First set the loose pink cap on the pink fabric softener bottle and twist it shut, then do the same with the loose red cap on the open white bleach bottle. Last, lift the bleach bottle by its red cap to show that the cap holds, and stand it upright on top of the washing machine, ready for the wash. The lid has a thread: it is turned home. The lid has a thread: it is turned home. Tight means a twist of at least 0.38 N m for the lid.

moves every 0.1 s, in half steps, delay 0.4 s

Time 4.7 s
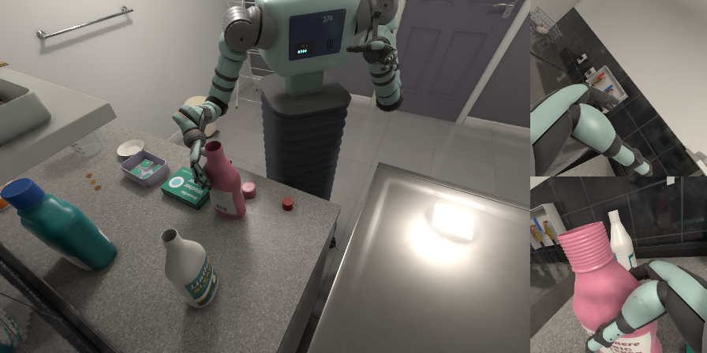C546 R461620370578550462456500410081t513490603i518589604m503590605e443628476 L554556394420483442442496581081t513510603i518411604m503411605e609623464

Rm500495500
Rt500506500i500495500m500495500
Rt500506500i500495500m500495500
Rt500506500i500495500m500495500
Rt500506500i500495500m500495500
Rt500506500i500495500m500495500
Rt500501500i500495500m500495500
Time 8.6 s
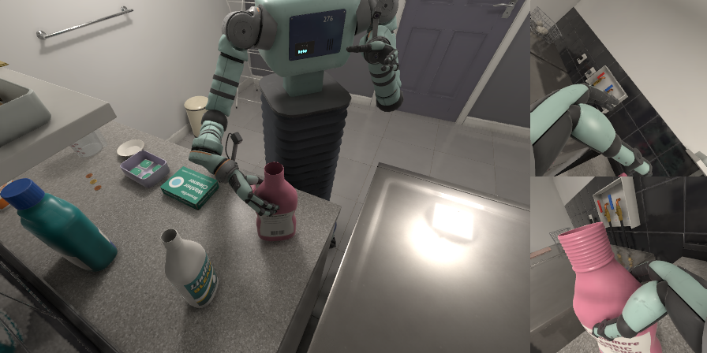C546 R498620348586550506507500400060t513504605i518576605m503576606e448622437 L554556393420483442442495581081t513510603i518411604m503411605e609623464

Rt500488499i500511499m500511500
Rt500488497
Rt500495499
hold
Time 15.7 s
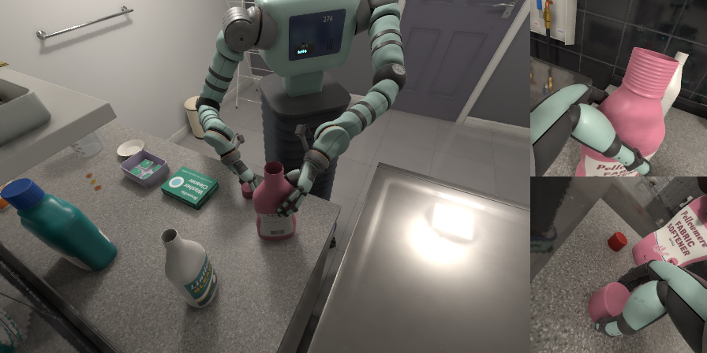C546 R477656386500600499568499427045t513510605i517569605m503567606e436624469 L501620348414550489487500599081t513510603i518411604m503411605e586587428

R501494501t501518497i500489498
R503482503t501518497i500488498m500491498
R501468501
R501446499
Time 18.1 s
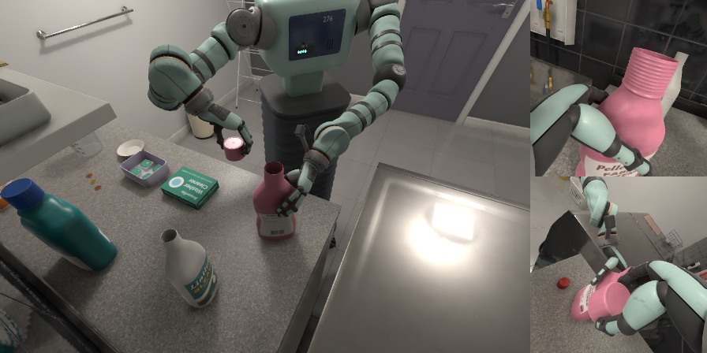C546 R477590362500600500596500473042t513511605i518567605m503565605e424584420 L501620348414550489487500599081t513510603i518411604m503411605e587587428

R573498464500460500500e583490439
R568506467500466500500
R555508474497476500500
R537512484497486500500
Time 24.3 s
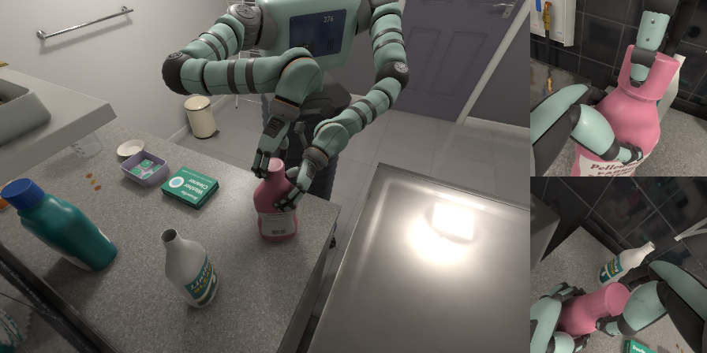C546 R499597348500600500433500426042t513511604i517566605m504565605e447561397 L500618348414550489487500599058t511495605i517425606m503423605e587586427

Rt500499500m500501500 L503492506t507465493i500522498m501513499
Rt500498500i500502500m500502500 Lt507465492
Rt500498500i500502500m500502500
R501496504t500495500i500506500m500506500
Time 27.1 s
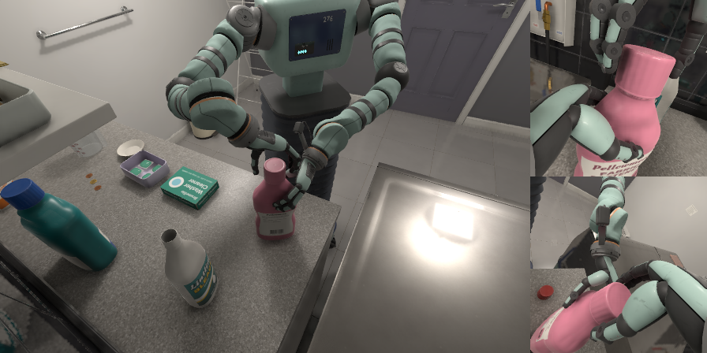C546 R499597348501600500598499518066t513500605i517579605m504579605e444576401 L500618348414550489487500599057t512494605i516426605m503423605e587586428

Rt500503500i500497500m500497500
Rt500505500i500495500m500495500
Ri500495500m500495500
Rt500505500i500495500m500495500
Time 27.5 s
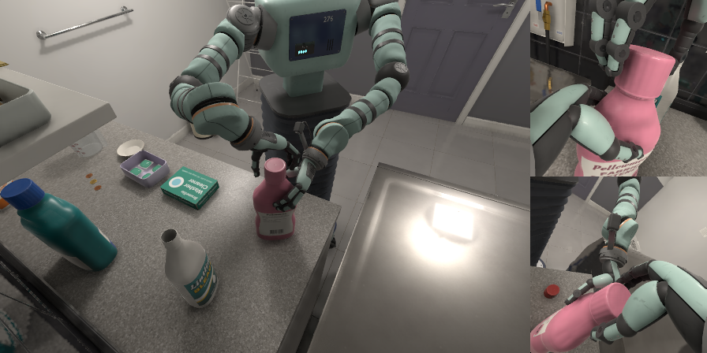C546 R499596348501600500595499531066t513500605i517579605m504579605e446575399 L500618348414550489487500599057t512494605i516426605m503423605e587586428

Rt500505500i500495500m500495500
Ri500495500m500495500
Rt500504500i500495500m500495500
Rt500504500i500495500m500495500
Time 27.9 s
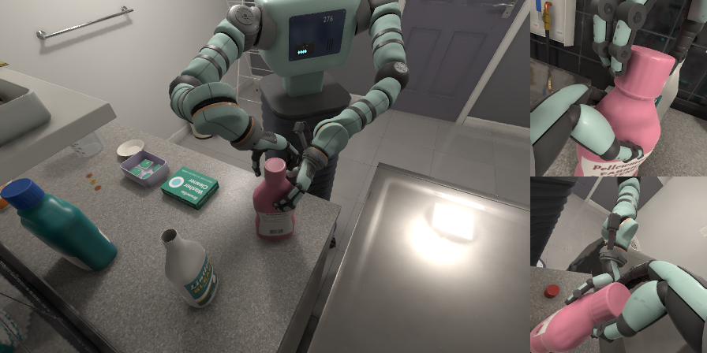C546 R499596348501600500595499530058t513504605i517574605m504574605e446575399 L500618348414550489487500599057t512494605i516426605m503423605e587586428

Rt500504500i500495500m500495500
Rt500505500i500497500m500498500
Rt501518498i500490499m500495499 Lt503466493i501522498
Rt502530493i500482496m500491497
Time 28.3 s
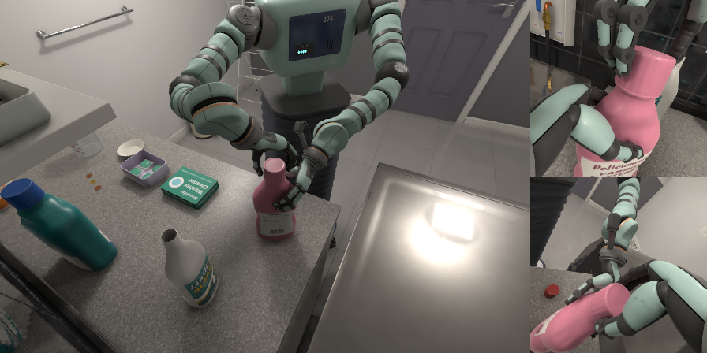C546 R499596348501600500595499530048t513509605i517569605m504569605e446575399 L500618348414550489487500599057t512494605i516426605m503423605e587586428

R501496504499502501500t502533491i500479495m500489497
R501498504499518501500t502533490i499477494m500487496e497516506
R503498503500540500500m500487497
R503496503500564500500
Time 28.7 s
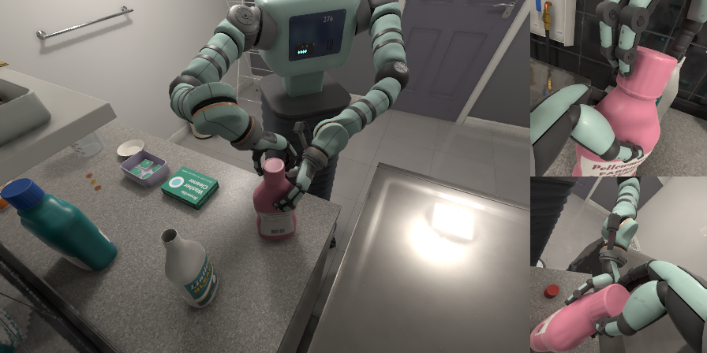C546 R499596348501600500595499530044t513510605i518567605m504567606e446575399 L500618348414550489487500599057t512494605i517426605m503423605e587586427

R500496503500584500500
R500496503500592500500
R500496503500594500500
R501498501500594500500e471496522
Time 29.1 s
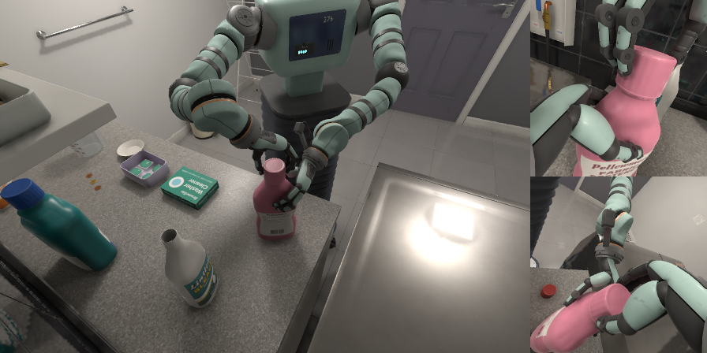C546 R500597348500600500599500516042t514512605i518566605m503566605e444577401 L500618348414550489487500599057t512493605i518425605m503423605e587585427

R501498501500594500500
R503498503499594501500e497486497
R500498503499592501500
R500496503499580499500
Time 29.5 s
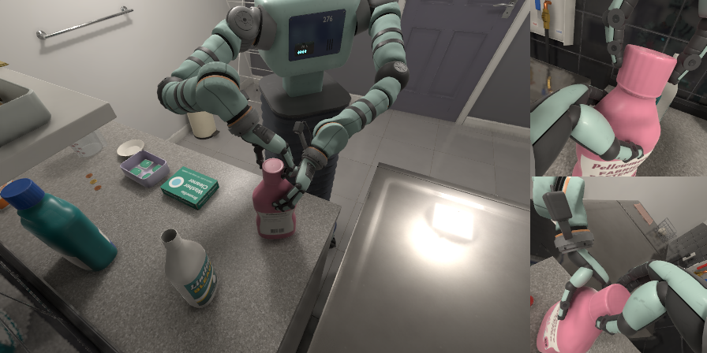C546 R499597348500600500587500451041t514512605i518566605m503566605e433578408 L499618348414550489487500599057t512493605i518425605m503423605e587585427

R500496503499566499500
R501496504500550500500t501530492i500480496m501489497
R503496503500538500500t501525494i500484497m501490498
R503496503500534500500t504529492i499482496m501489497
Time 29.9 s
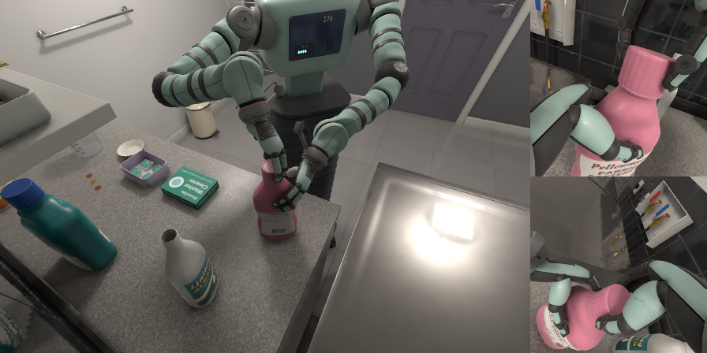C546 R499597348499600500534500406041t514512605i518566605m503566605e432575408 L500618348414550489487500599057t512493605i518426605m503423605e587585427

R501496504500534500500t507532491i498481495m500488497
R501496504500532500500t509534490i498480495m499487496 Lt505466492m501514498
R501496504501532501500t510534490
R501496504501534501500t512534490
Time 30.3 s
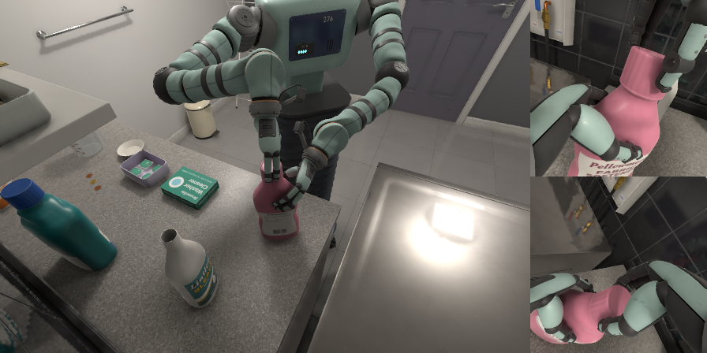C546 R499597348500600499495499400042t509511604i519564605m504566605e436571405 L500618348414550489488500599056t511493605i518426605m503423605e587585427

R501496504500534500500 Lt507466492m500514498
R500496503500528500500t514534490
R500494503500520500500
R501494504500512500500t516535490 Lt509466492i498522497
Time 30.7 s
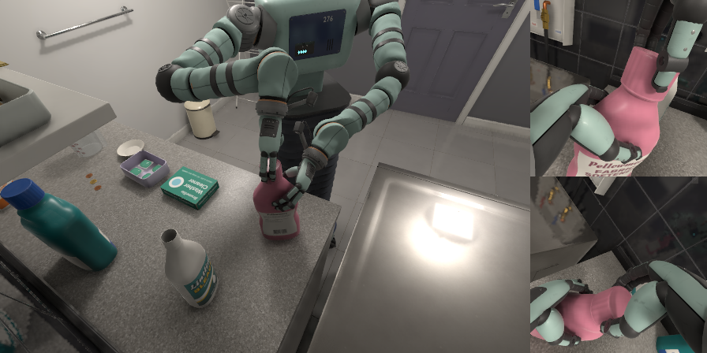C546 R499597348500600499471499404041t506511604i519564605m504567605e439568402 L500618349414550490488500599056t510493604i518426606m503423605e587585427

hold
Rt518535489
hold
hold
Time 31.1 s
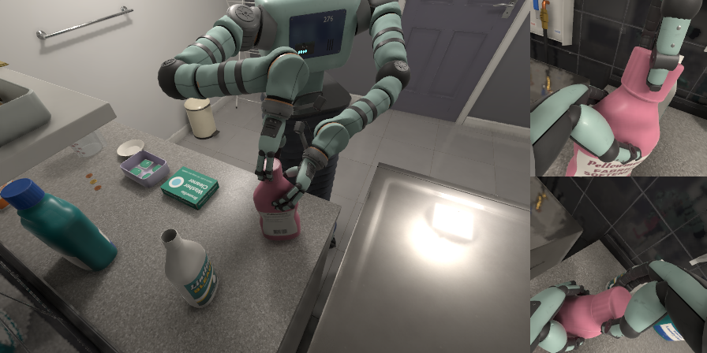C546 R499597348500600499454499411041t505511604i519563605m504566605e442565399 L500618349414550490489500599056t510493604i519426606m503423605e587584427

R500496503500508500500t518536489i497481495 Lt510466492
R500496503500512500500
R501496504501514501500
R501496504501512501500t519536488
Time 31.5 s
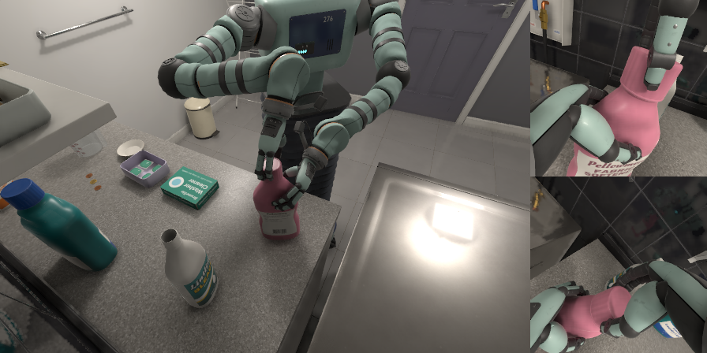C546 R499597348500600499453499412041t507511604i519563605m504566605e443565399 L500618349414550490489500599057t510494604i518426606m503423605e587584427

R501496504500510500500
Lt511465492
hold
hold
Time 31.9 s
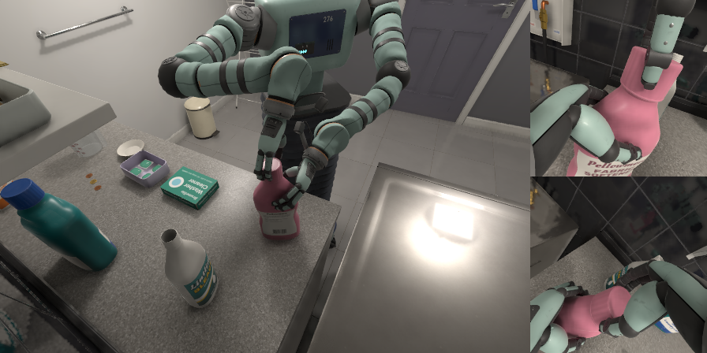C546 R499597348500600500449500414041t508511604i519563605m504566605e444564399 L500618349414550491489500599057t510494604i518426606m503423605e588584427

R500496503500508500500
R500496503500514500500
R503496503499516501500
R503496503499516501500
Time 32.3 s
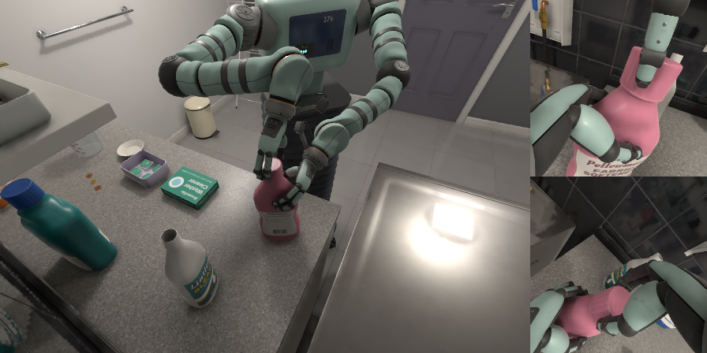C546 R499597348500600500447500415041t512511604i518564605m504566605e444563398 L500618349414550491489500599056t511494604i518426606m503423605e588584427

hold
Rt516536488
Lt511465492m499514498
hold
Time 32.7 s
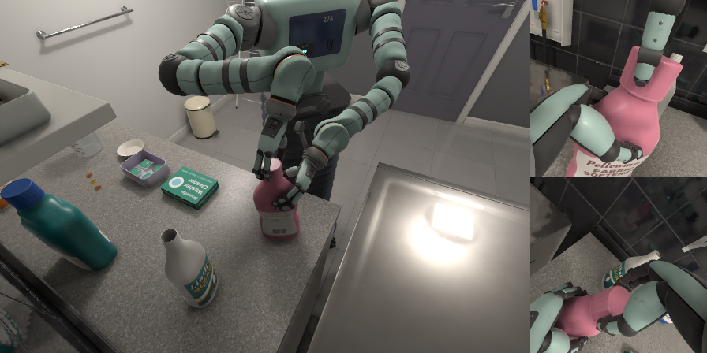C546 R499597348500600500442500418041t512511604i518564605m504566605e445562398 L500618349414550491489500599056t512494604i518426606m503423605e588584427

Lt509473496i498516499m500511499
Lt503491500i499505500m500504500
Lt499500500i500499500m501499500
Lt499501500i500499500m500499500
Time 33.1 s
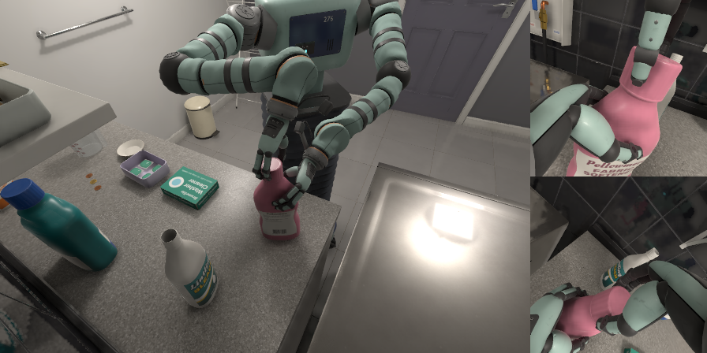C546 R499597348500600500440500420041t513511604i518563605m504566605e445561397 L500618349414550491489500599056t512494604i518426606m503423605e588584427

Rt509535488m500489497 Lt500501500i500499500m500499500
Rt504534489 Li500499500m500499500
R501490504 Lt502503500i500496501m500497500
Rt499533490m500491498 Lt502510499i500492500m500491499
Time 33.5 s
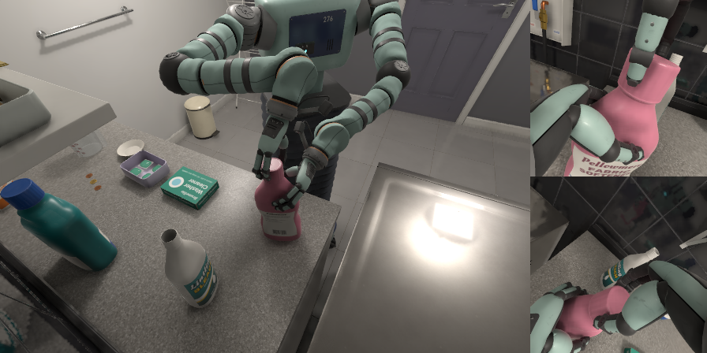C546 R499597348500600500440500420041t518511605i518564605m504565605e445561397 L500618349414550490489500599061t512496604i518425605m503421606e588584427

Rt498533490 Lt503514498i499491499m500490499
Rt496532491 Lt502513497i499491496m500494499
Rt494529492i500481496m502493498 Lt501505499i499493497m500499500
Rt492523495i501486497m502495498 Lt500499501
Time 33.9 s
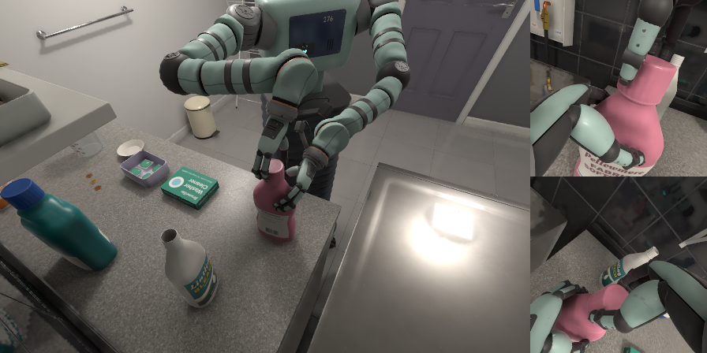C546 R499597348499600500439499421039t525512604i516564605m503563605e445561397 L500617348414550490488500599069t511500604i518420605m504417606e588585427

Rt492523495
Rt493523495i501485497m501493498 Lt499497501m500501500
Li500499500
Li500501500
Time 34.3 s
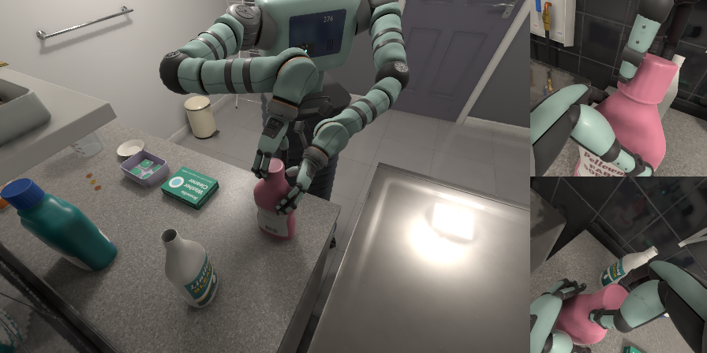C546 R499597348499600500438500421039t524513604i516565605m502563605e446561397 L500617348414550489487500599081t514514602i518410604m504409605e587585427

hold
hold
hold
Rt498523495m501490498
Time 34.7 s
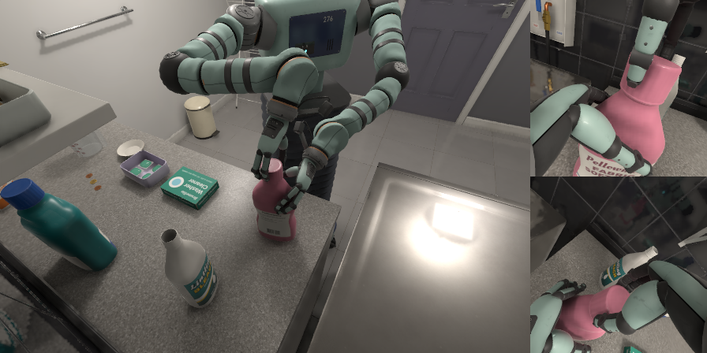C546 R499597348500600500438499421041t517512605i517565605m503566605e446561397 L500618348414550489487500599081t513511603i517410604m504410605e587585427

hold
hold
L504496504
L511490506
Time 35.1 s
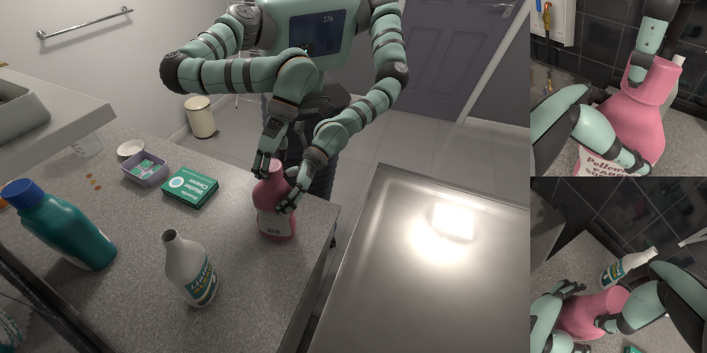C546 R499597348500600500438499421041t516512605i517565605m503566605e446561397 L500618348414550489487500599081t513510603i517411604m504410605e587585427

L522484509
L541474511
L556464510
R503488503t499524495m501490497 L569456512
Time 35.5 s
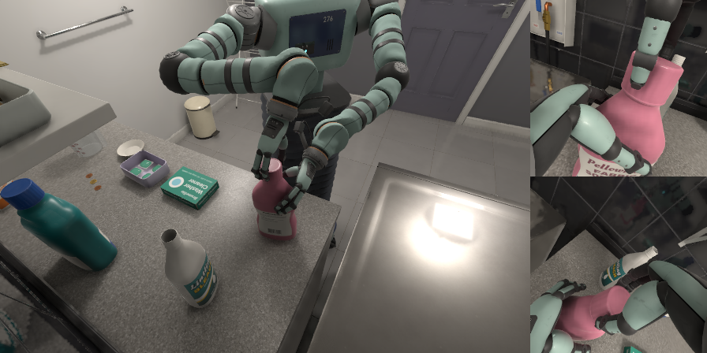C546 R499597348500600500438499421041t514512605i517565605m503566606e446561397 L500618348414550489487500599081t513510603i517411604m504410605e587585427

R501482504 L573454514
R497472508500502500500e496472501 L560462512e562470499
R487464512500504500500e488456505 L542474510
R471466522500508500500 L521484508
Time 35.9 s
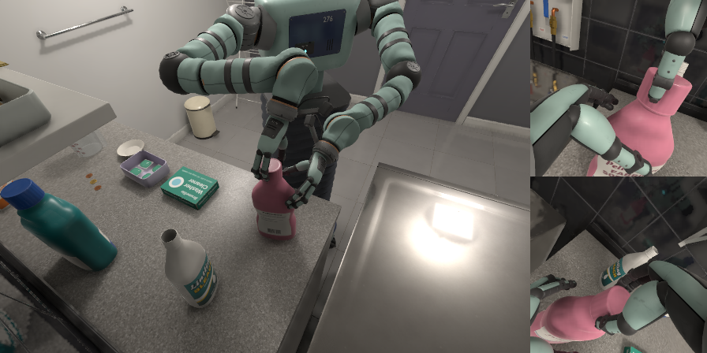C546 R499597348500600500438500421041t514512605i517565605m503566606e446561397 L508613349414550488487500599081t513510603i517411604m504410605e597585427

R457468530500510500500t501528493i500484496m501489497e467458520
R445478535500512500500t502531492i500482496m501488497e458458528 Le499494499
R438486539500514500500t502534490i499480495m501487496
R438494542501516501500
